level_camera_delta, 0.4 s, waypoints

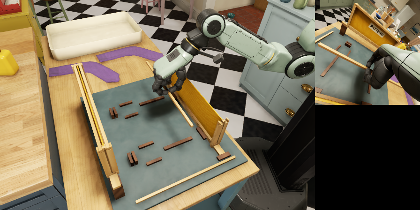R 38 512 539, -3 100 -1, -95 -3 -31, 0, tips 22 44 128, 25 66 131, 8 54 75, -14 45 71. Base. Camera 658, 0 73 69, 100 -1 0

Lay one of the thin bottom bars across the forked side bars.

R562479510509500478500t503518490i504483489m500500501r500500500 B500500500
